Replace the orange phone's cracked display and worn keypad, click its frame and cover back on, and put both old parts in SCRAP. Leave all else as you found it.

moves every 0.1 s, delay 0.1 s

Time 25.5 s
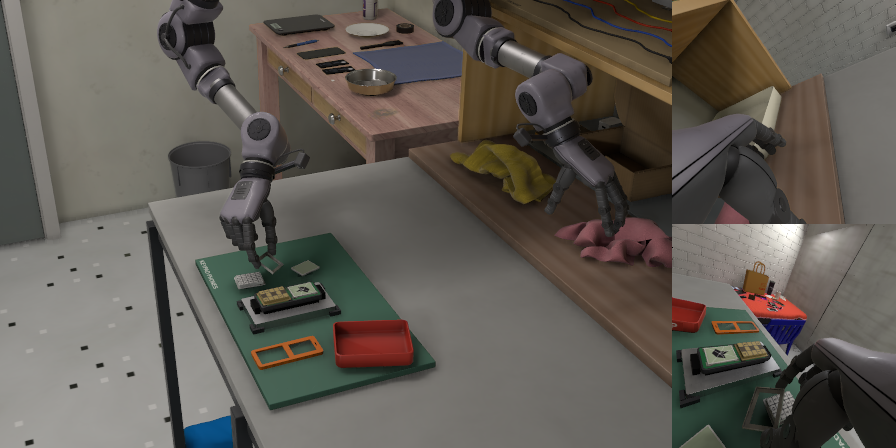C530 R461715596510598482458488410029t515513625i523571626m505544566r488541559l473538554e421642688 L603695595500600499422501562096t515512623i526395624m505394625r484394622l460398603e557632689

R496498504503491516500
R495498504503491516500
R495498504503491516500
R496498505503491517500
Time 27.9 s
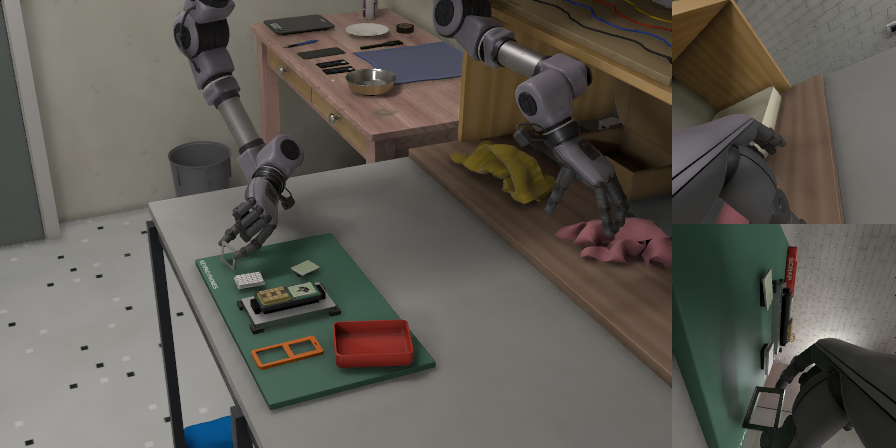C530 R448717607429552452548485414029t515513625i523571626m505544566r488541559l473538554e427642694 L603695596500600499422501562096t515512623i526395624m505394625r484394622l460398603e557632689

R500500500
hold
hold
R501501500498500503500
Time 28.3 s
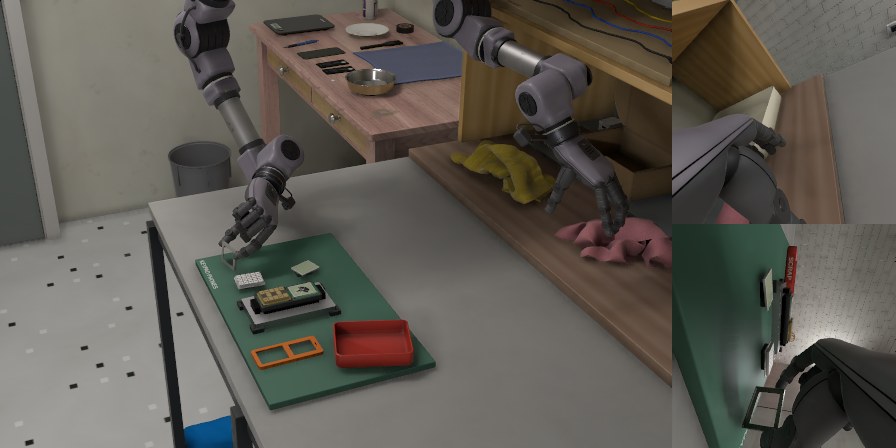C530 R448717607429552452548484413029t515513625i523571626m505544566r488541559l473538554e427642694 L603695596500600499422501562096t515512623i526395624m505394625r484394622l460398603e557632689

R502503500497500507500
R503503501498500506500
R503503502498500504500
R502502502
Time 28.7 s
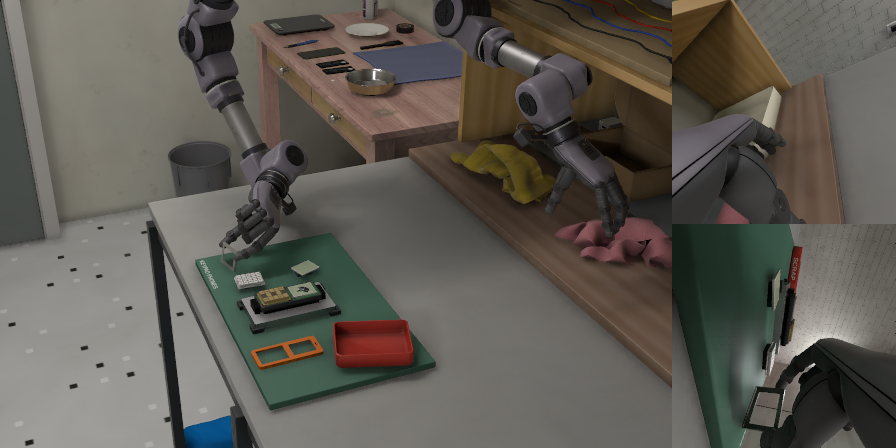C530 R449718607426545450549485414029t515513625i523571626m505544566r488541559l473538554e430644693 L603695595500600499422501562096t515512623i526395624m505394625r484394622l460398603e557632689

R503501502
R503501503
R503502503
R503502502501500499500
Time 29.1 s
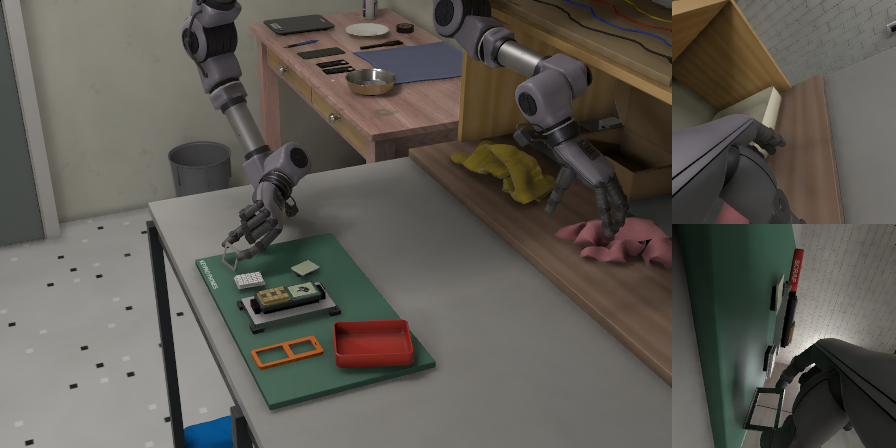C530 R450718608425544450549485414029t515513625i523571626m505544566r488541559l473538554e431644694 L603695596500600499422501562096t515512623i526395624m505394625r484394622l460398603e557632689

R502501501
hold
hold
R502501501501500499500
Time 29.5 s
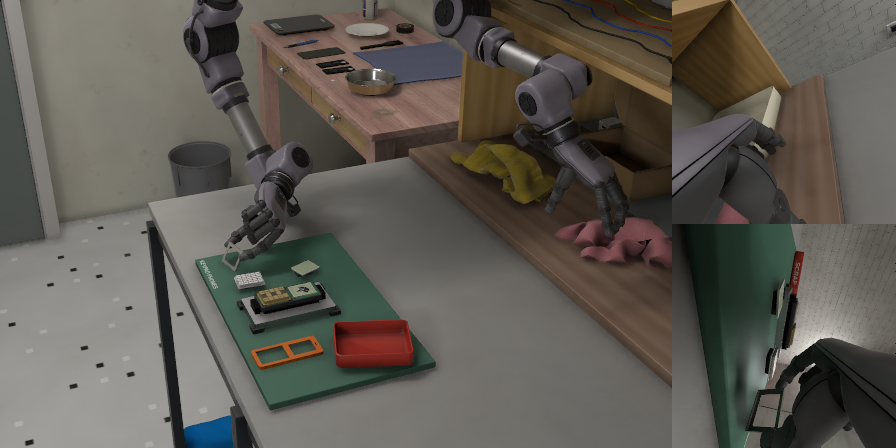C530 R451719609426545450549485414029t515513625i523571626m505544566r488541559l473538554e432644694 L603695595500600499422501562096t515512623i526395624m505394625r484394622l460398603e557632689

R503502502502500497500
R504503503502500496500
R503504503502500496500t502505499m500500501
R503504503503500496500i499495499r500500501
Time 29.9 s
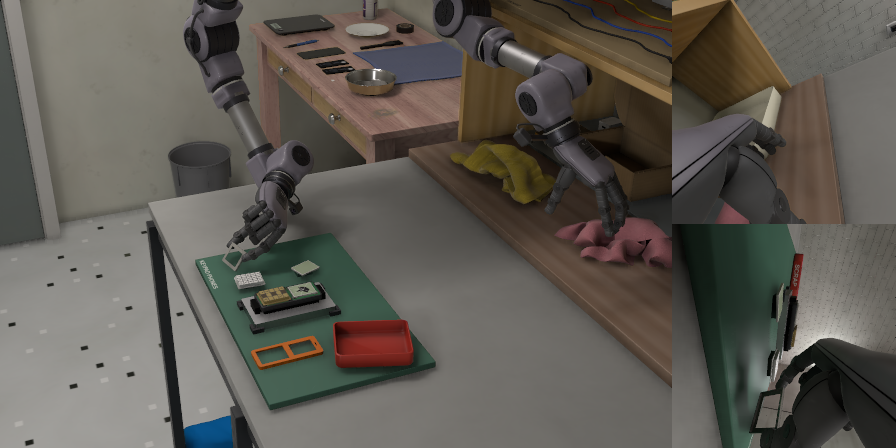C530 R452720609428549451548485414027t516515625i522569625m505544566r488541559l473538554e432644695 L603695595500600499422501562096t515512623i526395624m505394625r484394622l460398603e557632689

R503504502504500496500t499504500i500496500
R502504501504500496500i500497500
R502504501503499496500t498501501i500500501m500500507r500499506l500499506
Rt500504500i500498500
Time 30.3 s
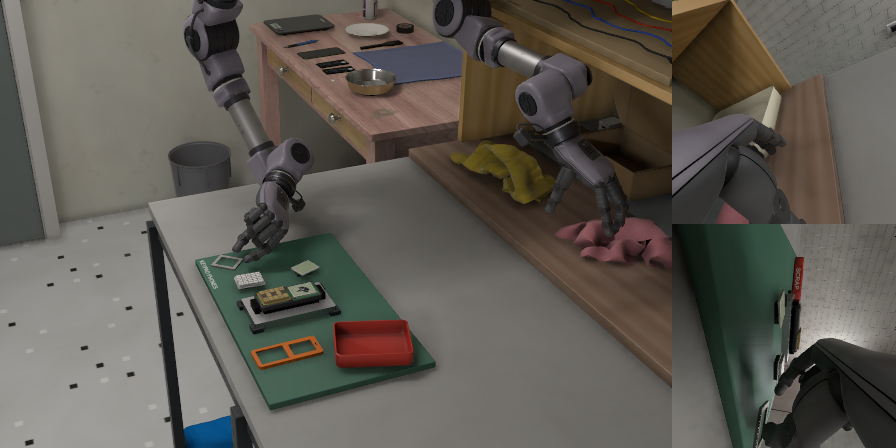C530 R453722610431556454547487413019t515520624i522564625m505544568r488541560l473538554e431644696 L603695595500600499422501562096t515512623i526395624m505394625r484394622l460398603e557632689

R500501500500500499500t500506500i500496500
Rt500506500l500500501
Rt500505500i500496500
Rt500505500i500496500
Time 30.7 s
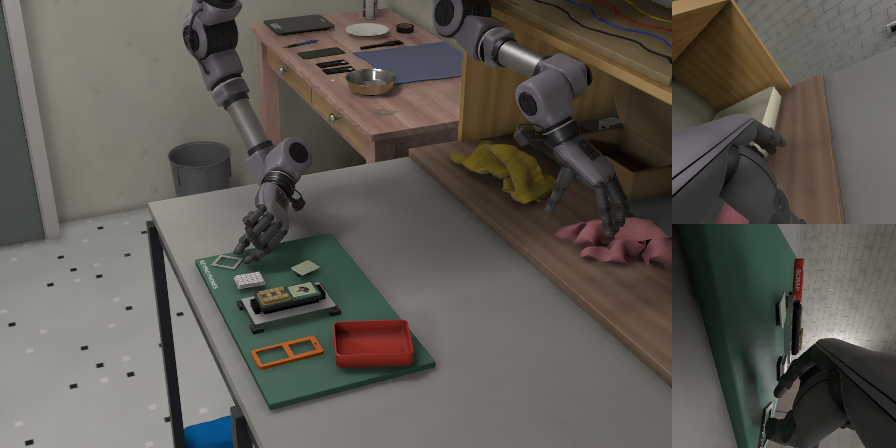C530 R454722611432557454547487413011t515526625i522561625m505544574r489540566l473537560e431644696 L603695595500600499422501562096t515512623i526395624m505394625r484394622l460398603e557632689

Rt500505500i500496500
Rt500505500i500496500
Rt500505500i500496500
Rt500505500i500496500
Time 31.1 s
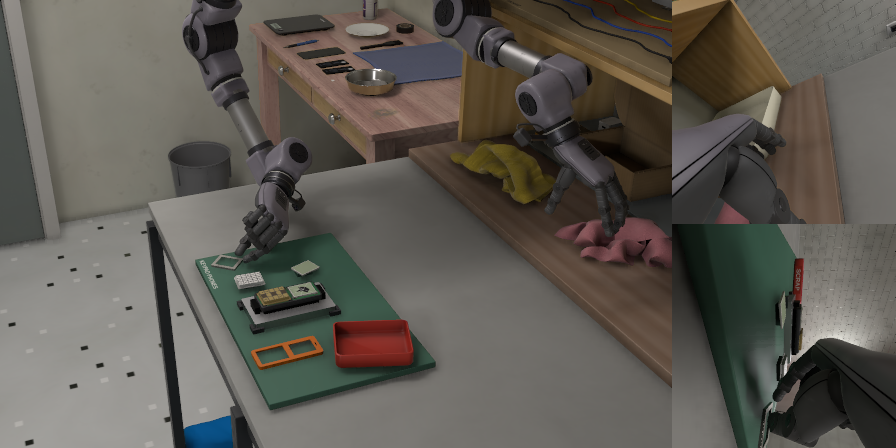C530 R454722611432557454547487413003t515532625i521556625m505544574r489540566l473537560e431644696 L603695596500600499422501562096t515512623i526395624m505394625r484394622l460398603e557632689

Rt500505500i500495500
Rt500505500
Rt500501500i500501500
R500495500501500498500t500496500i501509500
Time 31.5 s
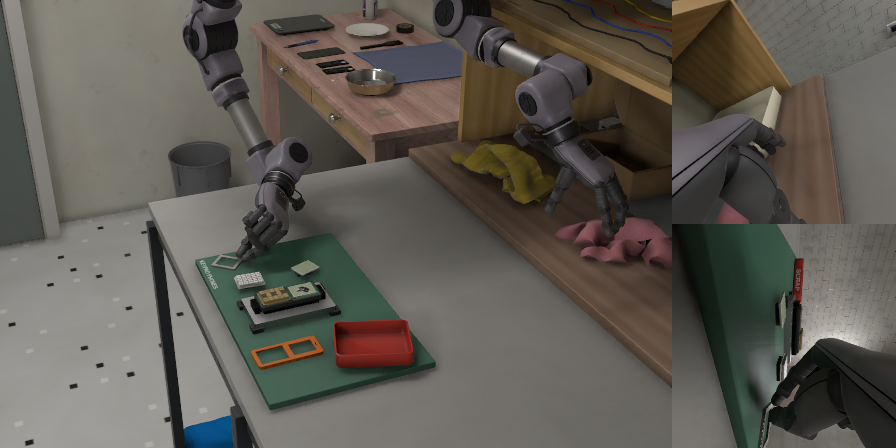C530 R454722611432557454548487413000t515538625i521551626m505544574r489540566l473537560e431644696 L603695596500600499422501562096t515512623i526395624m505394625r484394622l460398603e557632689

R501489499503501495500t499492500i501512500
R502482496505502491500t499489500i501513500
R504477493506502488500t500489500i501512500
R507476489506502486500t500489500i501511500
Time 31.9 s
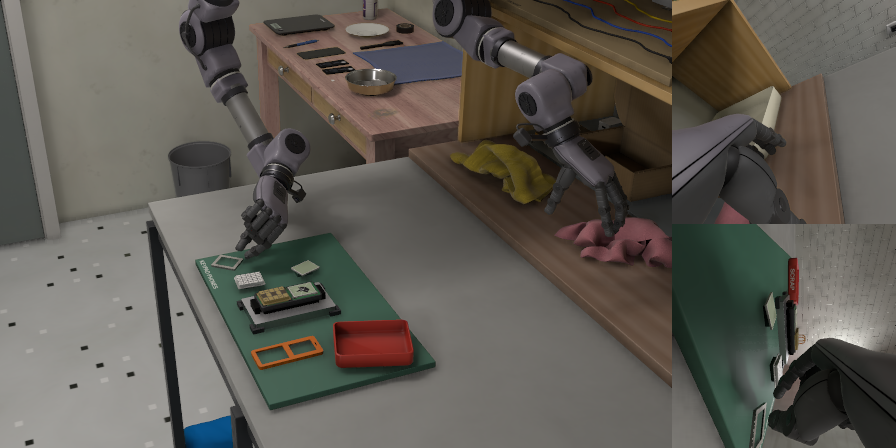C530 R455717610437566459545487411011t515528625i522565626m505544574r489540566l473537560e427641699 L603695596500600499422501562096t515512623i526395624m505394625r484394622l460398603e557632689

R509479487506502486500t500489500i501511500
R508484489505502489500t500488500i501511500
R506489493503501492500t500488500i501511500
R503494496502501496500t500489500i501511500
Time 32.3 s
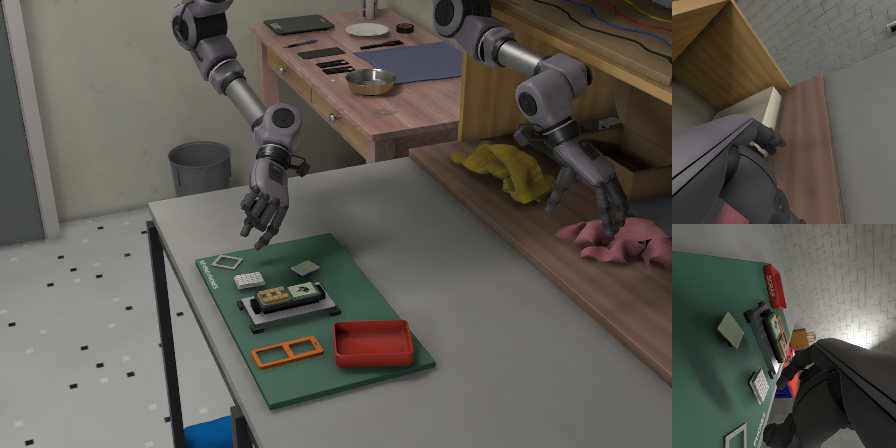C530 R458710605449579467540488409032t515514625i523579626m505544574r489540566l473537560e425640699 L603695595500600499422501562096t515512623i526395624m505394625r484394622l460398603e557632689

R501498498t500492500
hold
hold
hold
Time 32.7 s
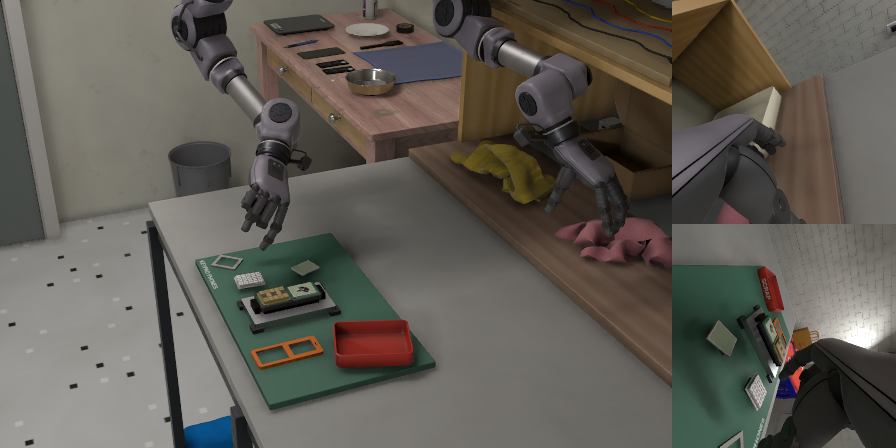C530 R459709605451581468539488409046t515505625i524588626m505544574r489540566l473537560e425640699 L603695596500600499422501562096t515512623i526395624m505394625r484394622l460398603e557632689

Rt500498500i500503501
Rt501494500i501508501
Rt500488500i501512500
Rt500487498i501512498
Rt500490498
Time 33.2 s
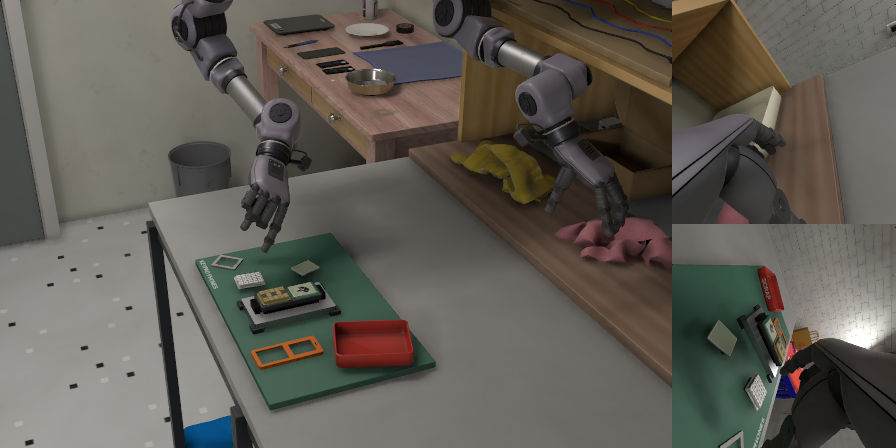C530 R459709605450581468539488409065t515493624i526602626m505544574r489540566l473537560e425640699 L603695596500600499422501562096t515512623i526395624m505394625r484394622l460398603e557632689

Ri500503499
hold
hold
hold
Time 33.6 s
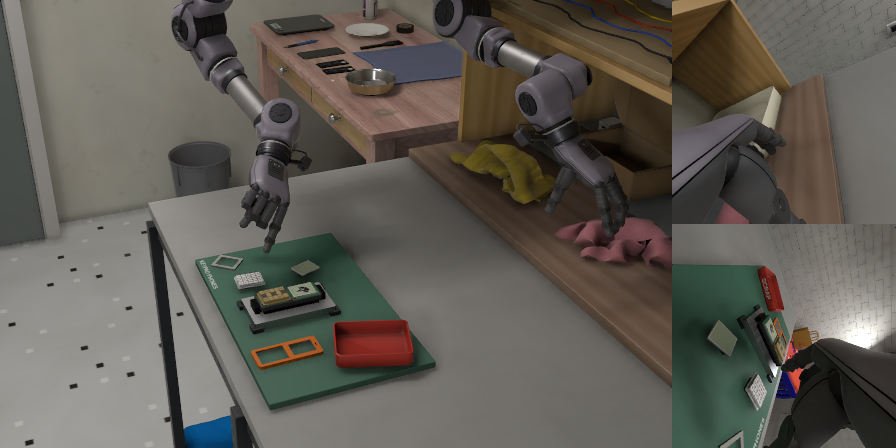C530 R459709605450581468539488409071t515487623i526604625m505544574r489540566l473537560e425640699 L603695595500600499422501562096t515512623i526395624m505394625r484394622l460398603e557632689

R504499494501500497500t500508502i500497501
R508498487503501493500t500512502i499493501
R513498478505502489500t500513501i499490500
R516497472507502486500t500511497i499490500
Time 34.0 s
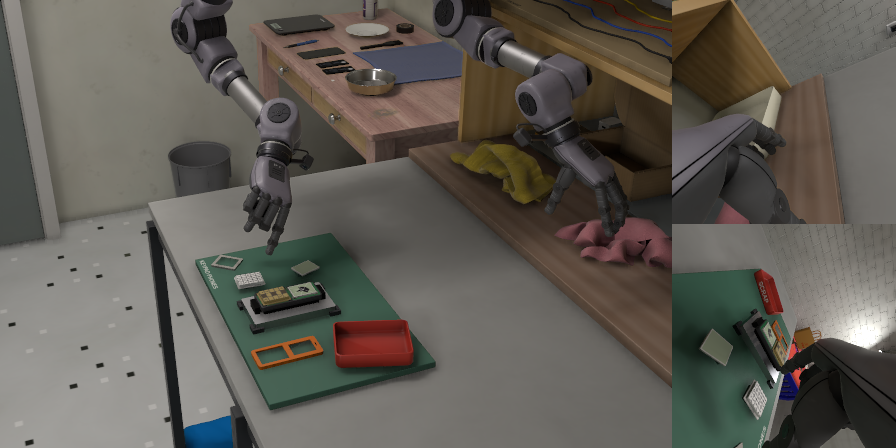C530 R464709598460588474536489407053t515501625i525594626m505544574r489540566l473537560e425642694 L603695596500600499422501562096t515512623i526395624m505394625r484394622l460398603e557632689

R518496468507502484500t500510492i499491496
R518497468507503484500t500510488i499490491
R518497468508503484500t500509487i499490488
R518498469508503484500t500509491i499491488
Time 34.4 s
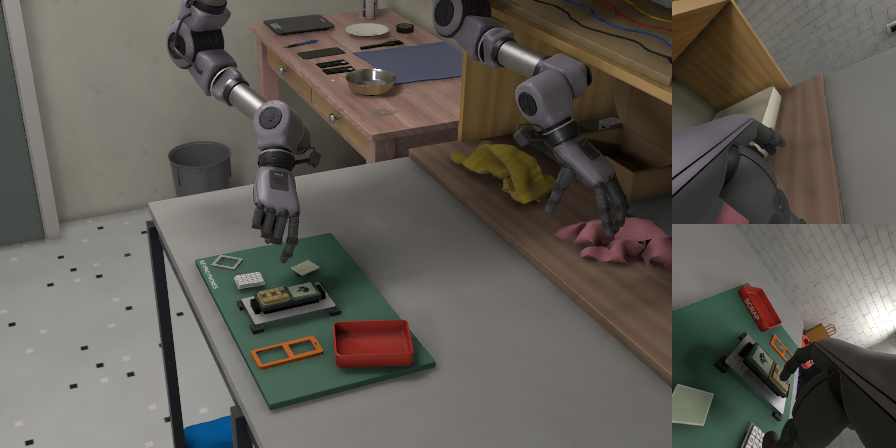C530 R471708587478596485531492405035t515513613i524581617m505544574r489540566l473537560e425646680 L603695596500600498422501562096t515512623i526395624m505394625r484394622l460398603e557632689

R516501472507502486500t500504496i500497493
R514505475506502488500t500503499i500497497
R511509480504502490500t500503499i500500501
R509512485503501493500t500504499i500498500m500500498r500500498l500500498
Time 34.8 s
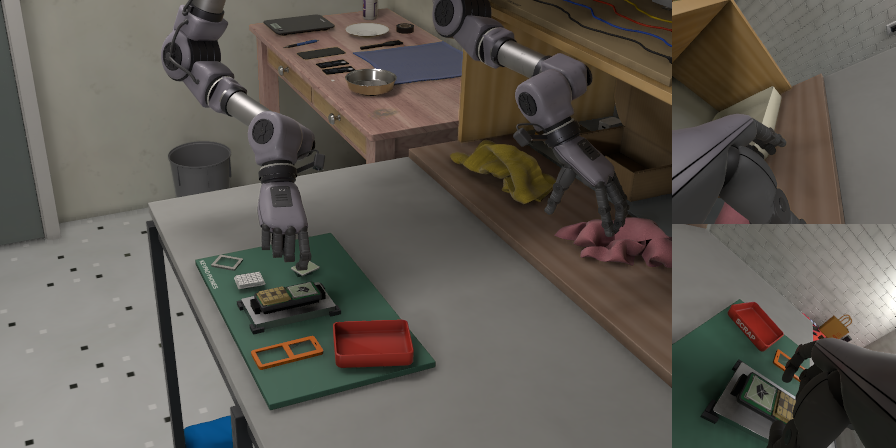C530 R478710577496600494526495404027t515519608i524576610m505544574r489540566l473537560e426647667 L603695595500600498422501562096t515512623i526395624m505394625r484394622l460398603e557632689

R507514490502501495500t500501500i500498499m500499500r500500501l500501500
R505512492501501496500t500501500i500500499r500500501l500501500
R502507496t500498501i500499500m500500501l500500501
R500503498i500499500
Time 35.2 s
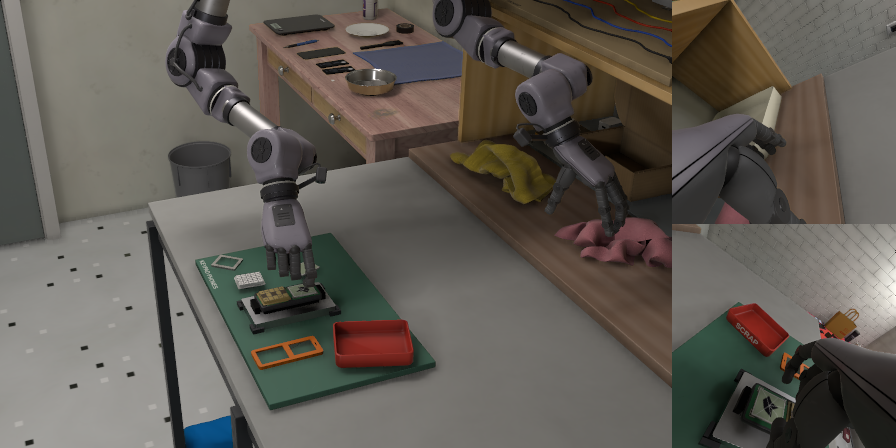C530 R481715573501600496525496403024t515520608i524575610m505543574r489540566l473538559e428648663 L603695595500600499422501562096t515512623i526395624m505394625r484394622l460398603e557632689

R500501500
hold
R500501500t500503500i500498500
R500506500t500502499
R501512500t501504499i500497499m500500498r500500498l500500498
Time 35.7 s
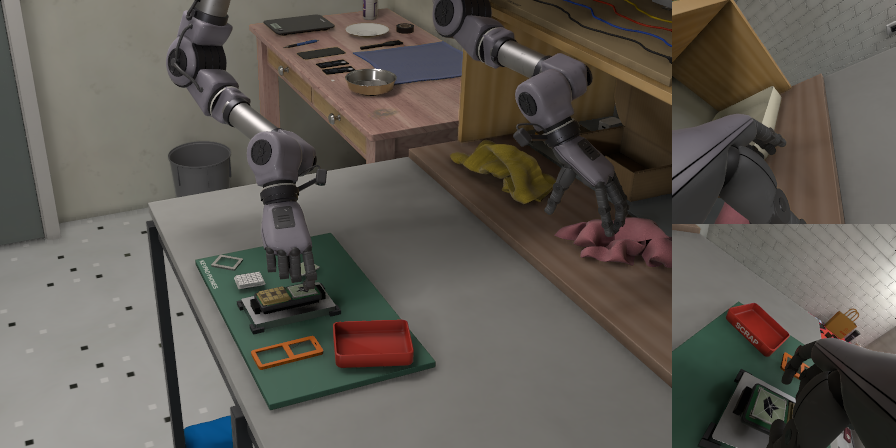C530 R481715573501600496525496403023t515520609i523573610m505544574r489540566l473538560e429648663 L603695595500600499422501562096t515512623i526395624m505394625r484394622l460398603e557632689

R501513500t500502500i500498500m500500501r500499500l500499500
R500510500t500501500i500498500m500500499r500500499l500500499
R499505500t500499500m500500501r500500501l500500501
Rt500499500i500499500
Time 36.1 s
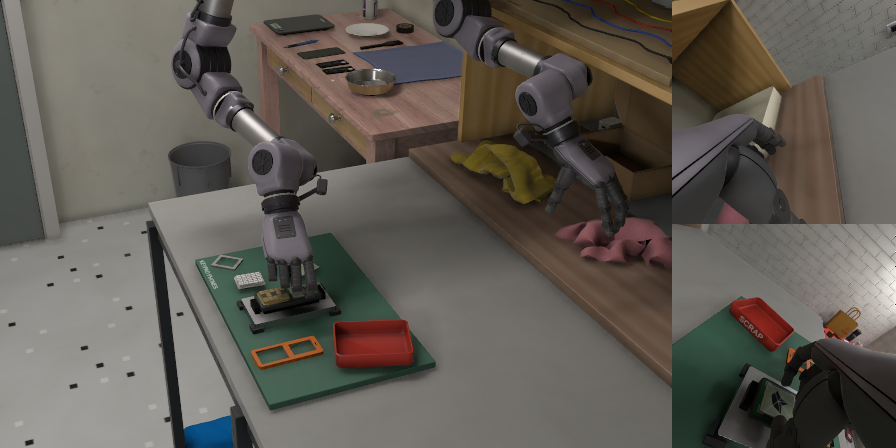C530 R481720573501600496525496403020t516522608i523570610m505544573r489540565l473537559e431649663 L603695596500600499422501562096t515512623i526395624m505394625r484394622l460398603e557632689

Ri500501500
Ri500501500
Rt500502500i500498500
Rt500505500i500495500
hold
Ri500495500
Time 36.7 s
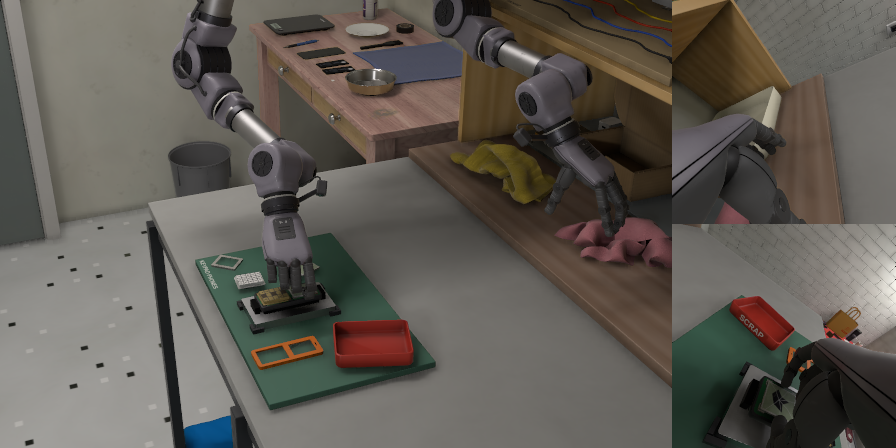C530 R481720573501600496525496403016t516524608i523568610m505544574r489540566l473538559e431649663 L603695596500600499422501562096t515512623i526395624m505394625r484394622l460398603e557632689

Rt500498500i500499500
R500501500t501501499i500496498m500500498r500500499l500500499
Rt501504498i500495497m500500497r500500497l500500497
Rm500500497
R500499500t500506499i499493498m500500497r500500497l500500497
R501491500500499500500m500500497r500500497l500500498
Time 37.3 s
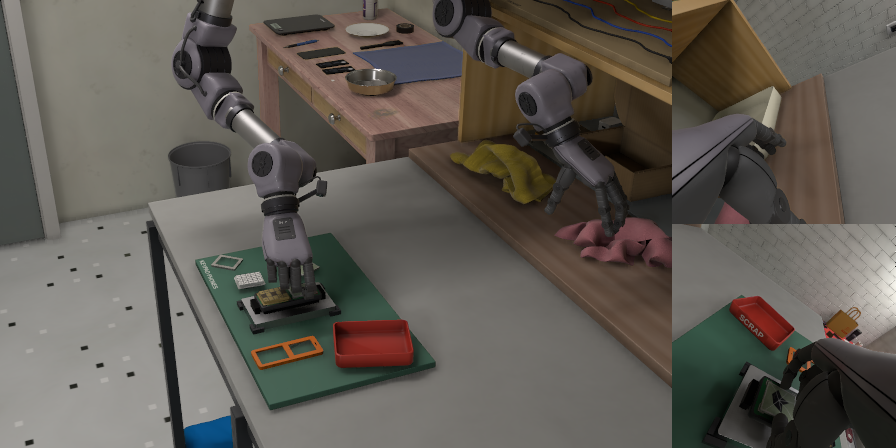C530 R481720573501600496525496403016t516524608i523567610m505544571r489540563l473538557e431649663 L603695595500600499422501562096t515512623i526395624m505394625r484394622l460398603e557632689

R503483497500498500500m500500497l500500498
R511480486500491500500t501506498m500500497r500500497l500500498
R522482474500484500500
R530488465500479500500m500500497r500501497l500501498
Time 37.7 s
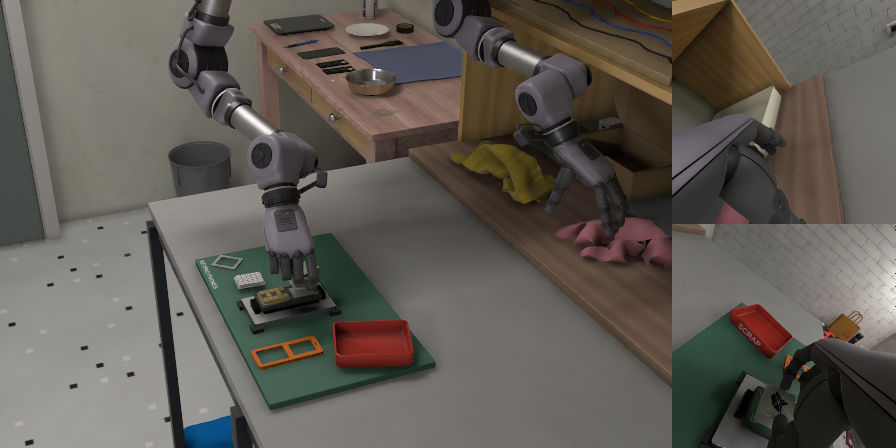C530 R486713567502600496537496407016t515524609i523566610m505544567r489540559l473538554e431649657 L603696596500600499422501562096t515512623i526395624m505394625r484394622l460398603e557632689

R532496463500477500500
R533499461500475500500m500500497r500501498l500501498
R534499460500475500500
R533503462500476500500
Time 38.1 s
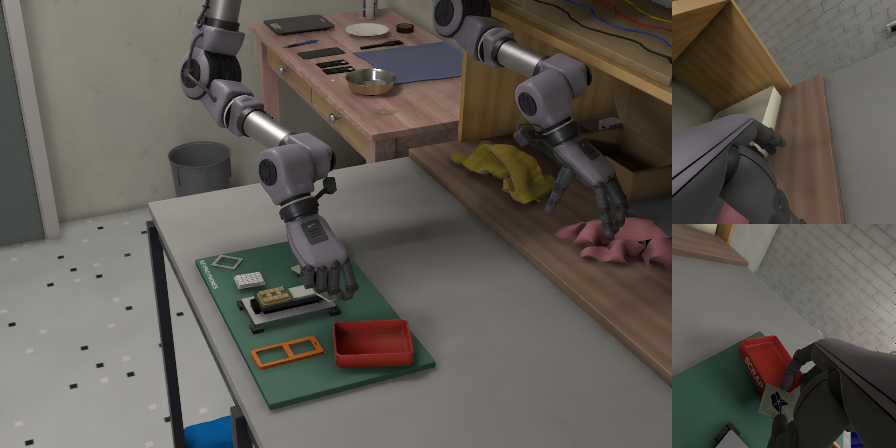C530 R499712554503600497564496423016t515524609i523566610m505544564r488541557l473539552e443648639 L603695596500600499422501562096t515512623i526395624m505394625r484394622l460398603e557632689

R529508467500478500500m500501499r500501499l500501499
R519512478500486500500
R509515490500494500500
R502512499500498500500
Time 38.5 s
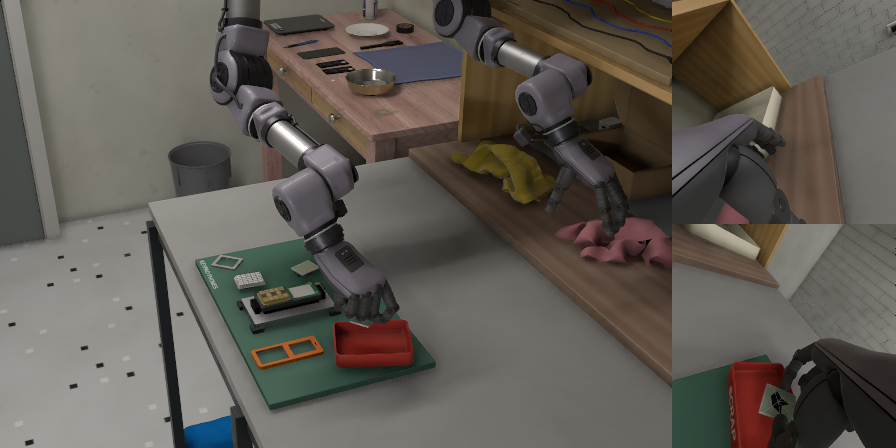C530 R510716542503600499581497442016t515524609i523566610m505545563r488542556l472540551e457643625 L603695595500600498422501562096t515512623i526395624m505394625r484394622l460398603e557632689

R500505501
hold
hold
R506504495
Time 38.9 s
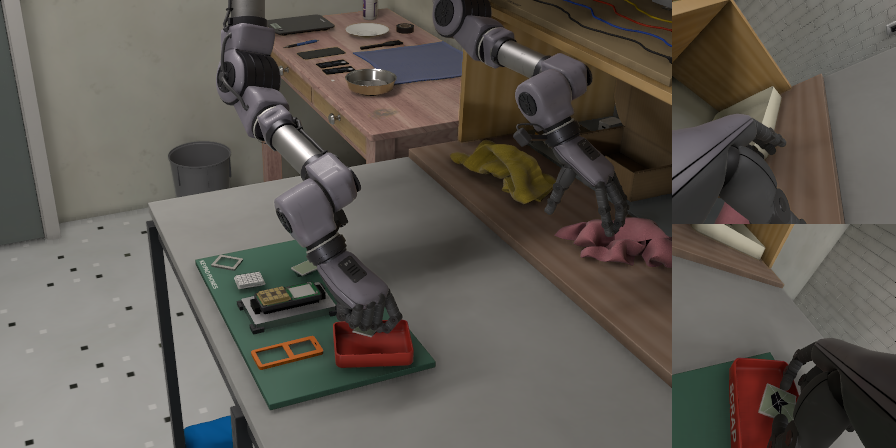C530 R510718542503600499582497443016t515524609i523566610m505545563r488542556l472540551e458643625 L603695596500600499422501562096t515512623i526395624m505394625r484394622l460398603e557632689

R510509490
R509515491
R503519496
R501517499
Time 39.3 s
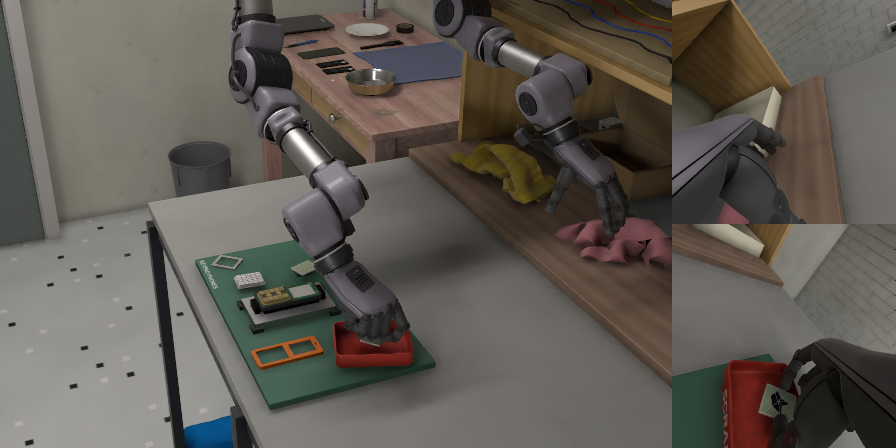C530 R513723539503600499582497443016t515524609i523566610m505545563r488542556l472540551e466640619 L603695595500600498422501562096t515512623i526395624m505394625r484394622l460398603e557632689

R501511499
R500505500
hold
hold
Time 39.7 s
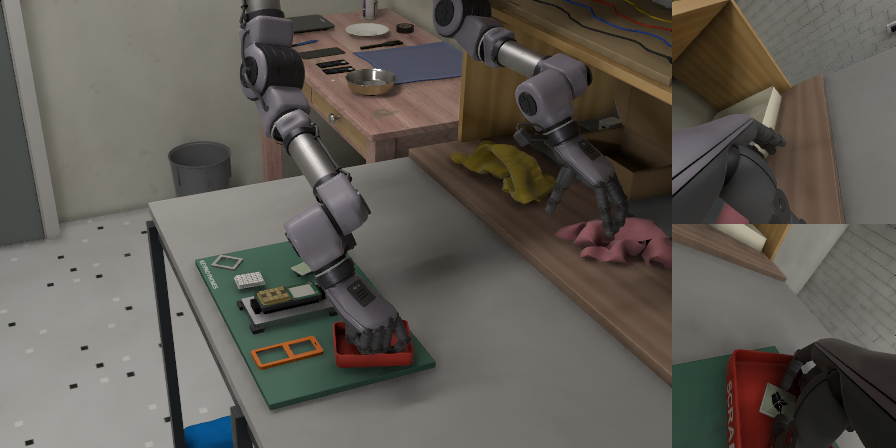C530 R513727539503600499582497443016t515524609i523566610m505545563r488542556l472540551e469638618 L603695596500600499422501562096t515512623i526395624m505394625r484394622l460398603e557632689

hold
Rt501505499i499495498r500501500
Rt501502499i500498499r500501500
Rt500499500i500501500r500499500
Rr500499500
Rt500498500i500501500
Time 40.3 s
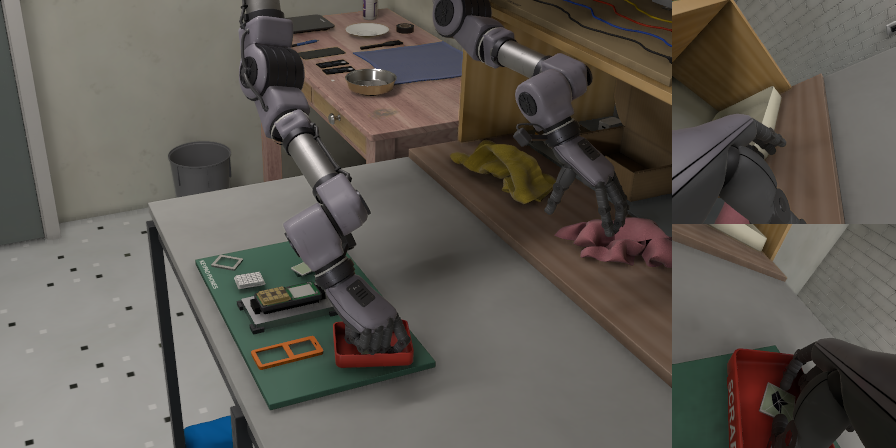C530 R513727539503600499582497443017t515524609i523566610m505545563r488542556l472540551e469638618 L603695596500600499422501562096t515512623i526395624m505394625r484394622l460398603e557632689

Rt500497500i500505500m500499504r500499504l500499503
Rm500498507r500499505l500499504
Rt500499500m500498507r500500506l500499505
R500499500r500499505l500499505
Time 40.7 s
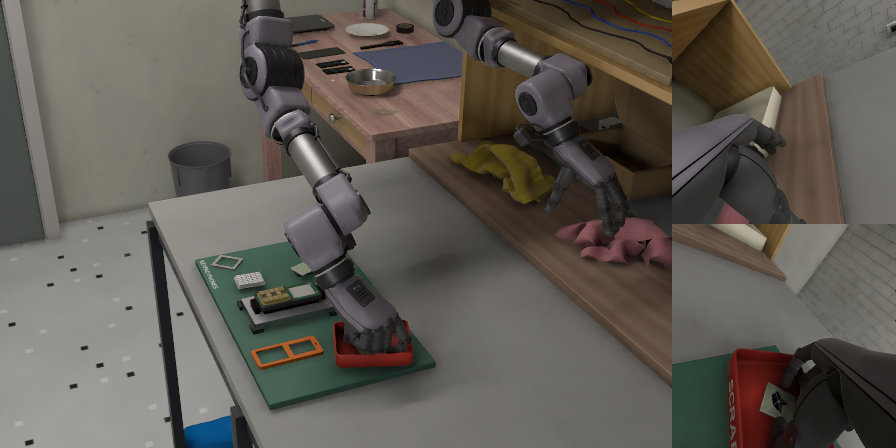C530 R513727539503600499582497443021t515521609i523571610m505543568r488541560l473539554e469638618 L603695596500600499422501562096t515512623i526395624m505394625r484394622l460398603e557632689

R500491499m500500503
R499481501m500501504r500499502
R496470508500502500500r500500502l500500501
R491464519500503500500i500500499l500500501
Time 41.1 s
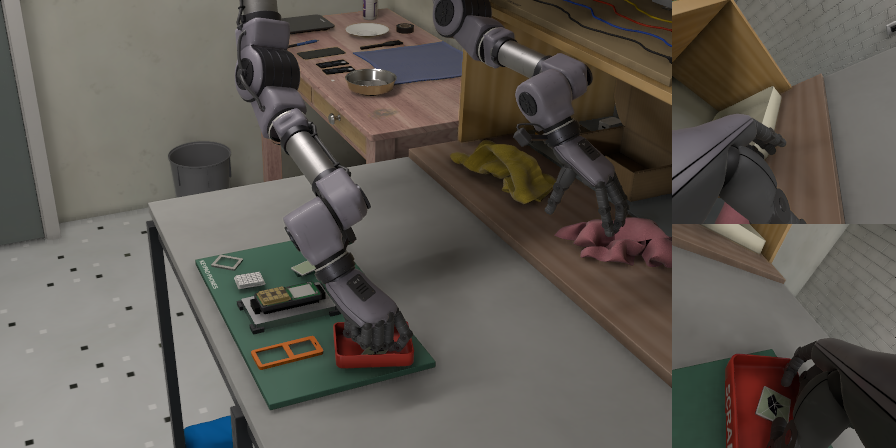C530 R513721539503600498582496443021t515521609i523571610m505543573r489540564l473538558e462642623 L603695595500600499422501562096t515512623i526395624m505394625r484394622l460398603e557632689

R485474532500505500500
R480487542500507500500l500500501
R478497549500508500500
R477500550500508500500
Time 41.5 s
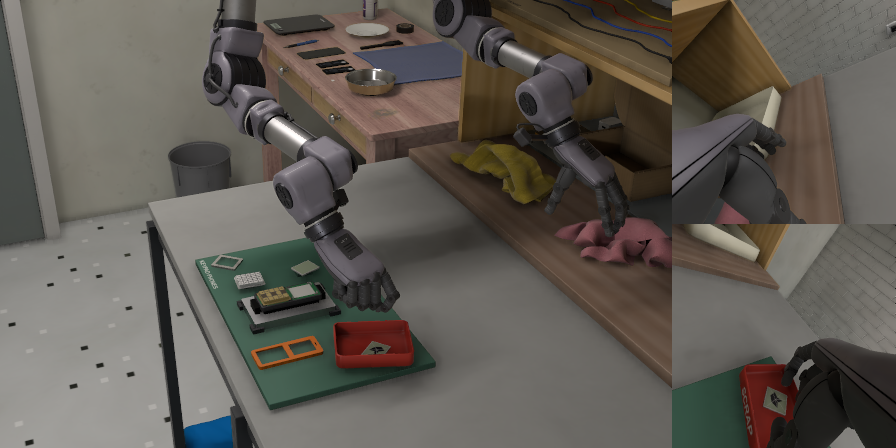C530 R506712553503600498577496436021t515521609i523571609m505543574r489540566l473538559e444648640 L603695596500600499422501562096t515512623i526395624m505394625r484394622l460398603e557632689

R477501549501508499500
R477501548501508499500
R477501548500508500500
R478502548500507500500
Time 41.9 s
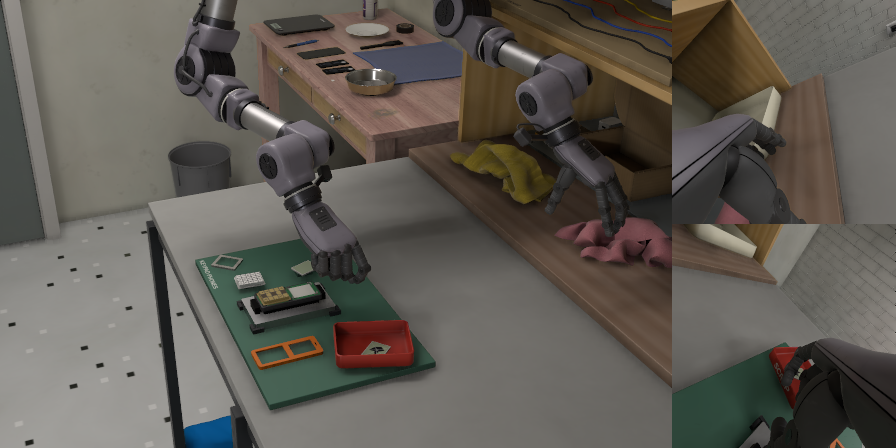C530 R495711574503600497568496427021t515521609i523571609m505543574r489540566l473538559e430648660 L603695596500600499422501562096t515512623i526395624m505394625r484394622l460398603e557632689

R478502548501508500500
R477503547501508500500
R480512542500507500500
R483522536500505500500
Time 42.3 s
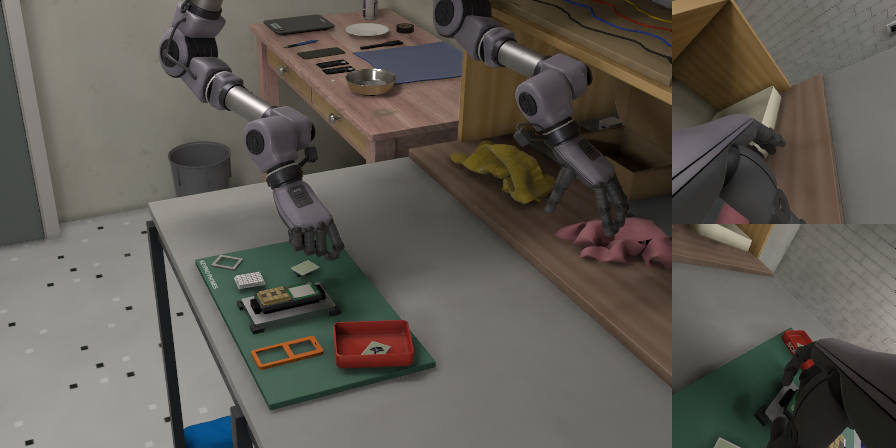C530 R485712594503600497559496420021t515521609i523571609m505543574r489540566l473538559e422644679 L603695595500600499422501562096t515512623i526395624m505394625r484394622l460398603e557632689

R491526521500503500500
R496523509
R500513501
hold
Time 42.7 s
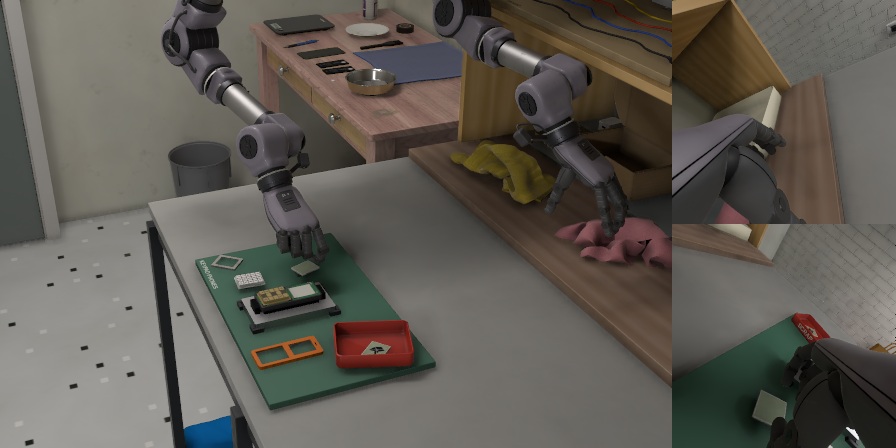C530 R481723602503600497556496417021t515521609i523571609m505543574r489540566l473538559e423644684 L603695595500600499422501562096t515512623i526395624m505394625r484394622l460398603e557632689

hold
hold
R499504499
R499508498
R499510498
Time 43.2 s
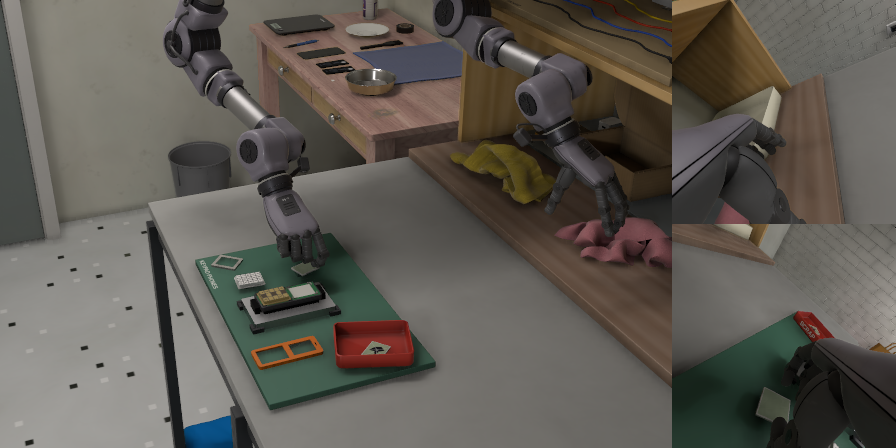C530 R481724601503600497556496417021t515521609i523571609m505543574r489540566l473538559e424644683 L603695596500600499422501562096t515512623i526395624m505394625r484394622l460398603e557632689

R500508500
R500505501
R500502500
hold
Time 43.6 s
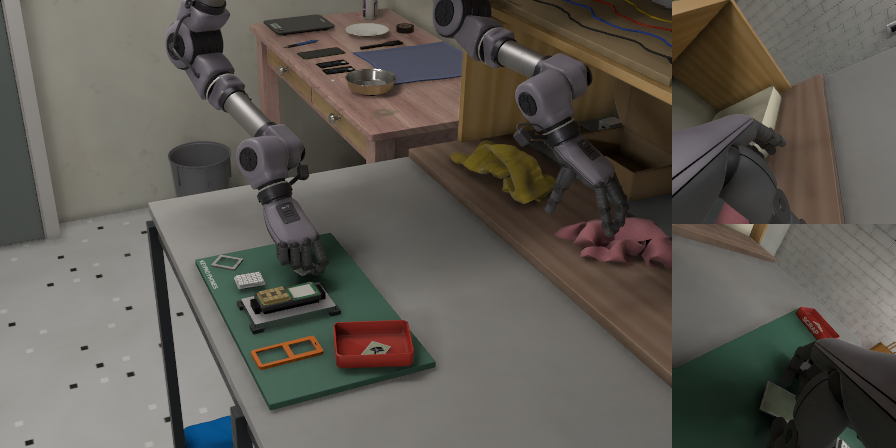C530 R481727601502600497556496417021t515521609i523571609m505543574r489540566l473538559e425645683 L603695596500600499422501562096t515512623i526395624m505394625r484394622l460398603e557632689

hold
Rt501502499i500499500
Rt500505499i499495500
Rt500505500
Ri500495500
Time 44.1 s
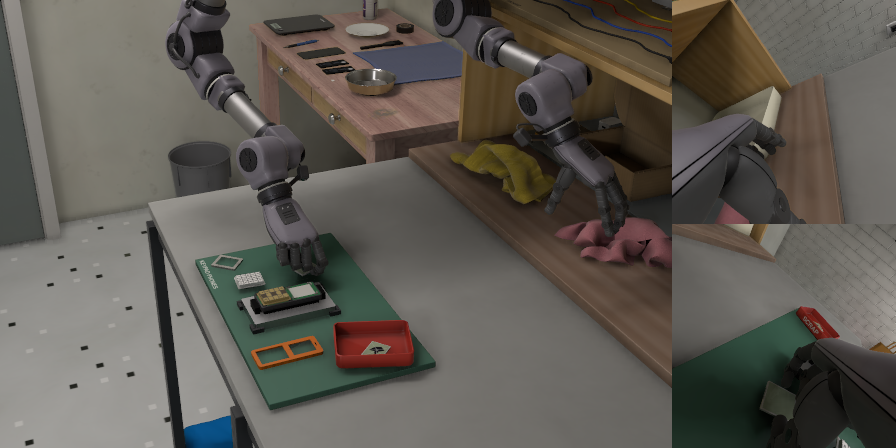C530 R481727601502600497556496417016t515524608i523568610m505543574r489540566l473538559e425645683 L603695595500600499422501562096t515512623i526395624m505394625r484394622l460398603e557632689

Rt500498500i500499500
Rt501501499i500497499m500500499r500500499l500500499
R500499500t501502499m500500497r500500497l500500497
R500491500t501504499i500496499
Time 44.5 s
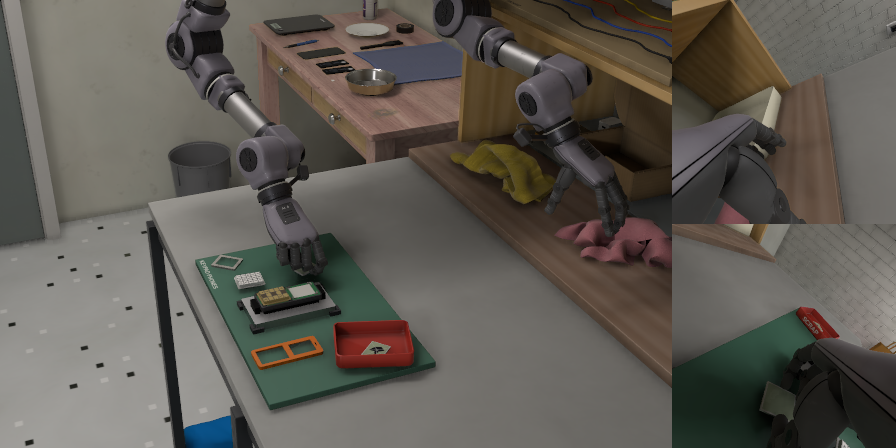C530 R481726601502600497556496417016t516524608i523567609m505543573r489540564l473538558e425645683 L603695596500600499422501562096t515512623i526395624m505394625r484394622l460398603e557632689

R500480498t500505499m500500497r500500497l500500498
R500469490500503500500i499495498m500500497r500500497l500500498
R499465478500507500500t500506498i499494497m500500497l500500498
R499474464500513500500m500500497r500500497l500500498
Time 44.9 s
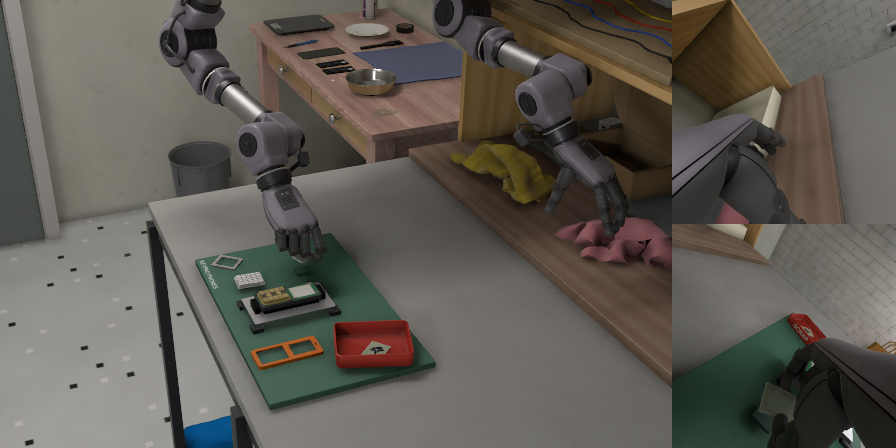C530 R481715597502600497552496415016t515524608i523567610m505543569r489540561l473538555e421643680 L603695596500600499422501562096t515512623i526395624m505394625r484394622l460398603e557632689

R499488454500516500500m500500497l500501498
R499499451500518500500t501506498m500500497r500501497l500501498
R499505455500516500500
R499513468500511500500m500501498l500501498
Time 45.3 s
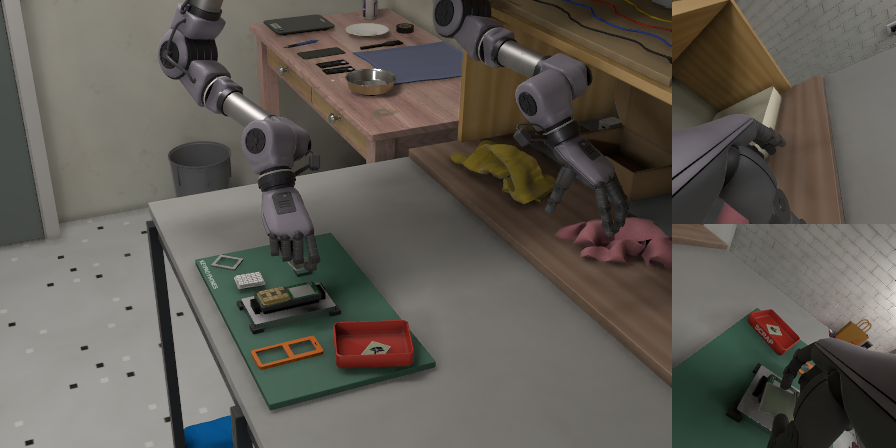C530 R481714575502600497528497404016t515524608i523567610m505543565r488541557l473539553e426647666 L603695595500600498422501562096t515512623i526395624m505394625r484394622l460398603e557632689

R500518485500506500500m500501498r500501499
R500513497
hold
R500500500
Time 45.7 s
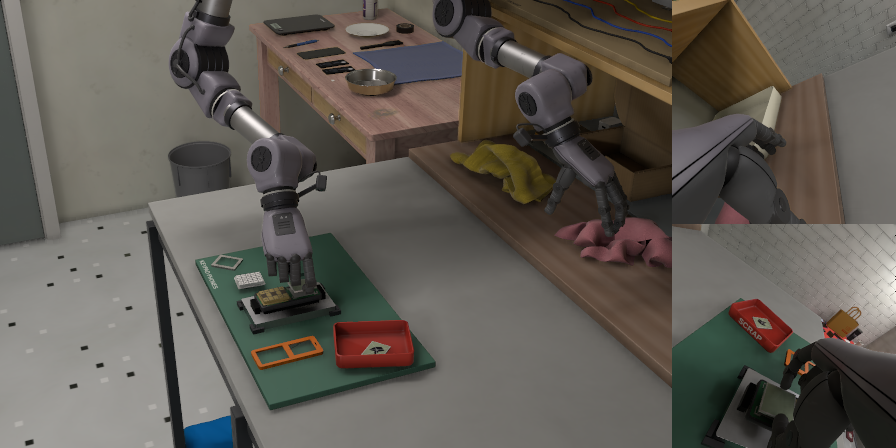C530 R481718573502600497525497403016t515524608i523567610m505544563r488542556l472540551e430649663 L603695595500600499422501562096t515512623i526395624m505394625r484394622l460398603e557632689

hold
hold
hold
R500502500501501499500
R499504499502502497500
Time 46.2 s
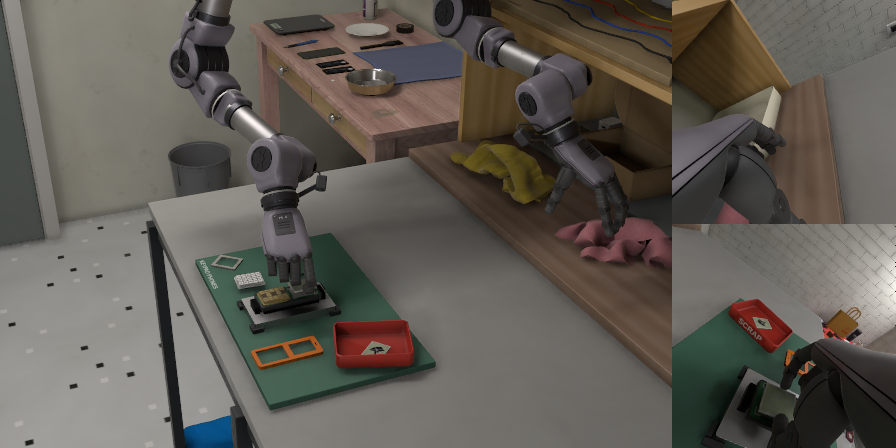C530 R481718573502600497525497403016t515524608i523567610m505544563r488542556l472540551e430649663 L603695596500600499422501562096t515512623i526395624m505394625r484394622l460398603e557632689

R499505499502501497500
R499506499502501498500
hold
hold
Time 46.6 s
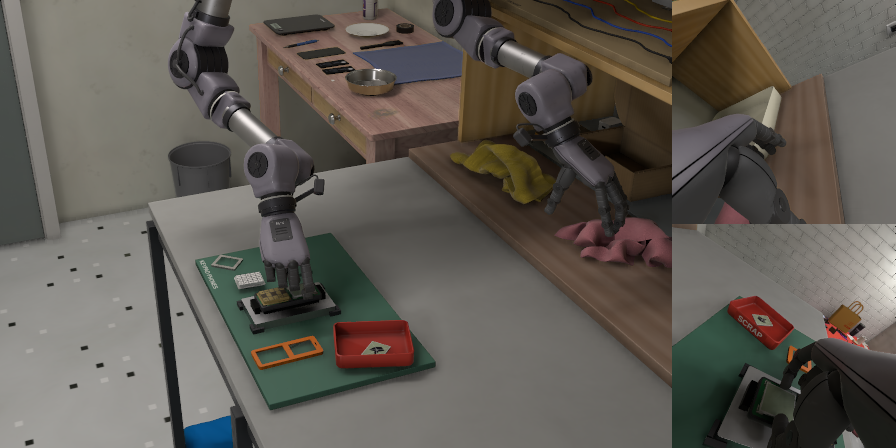C530 R481720573506600500523499403016t515524608i523567610m505544563r488542556l472540551e430648662 L603695595500600499422501562096t515512623i526395624m505394625r484394622l460398603e557632689

hold
Rt501503499i500497499
Rt499500500i500499500
Rt500499500i500501500
hold
Rt500498500i500502500
Rt500496500i500505500m500499505r500499504l500499504
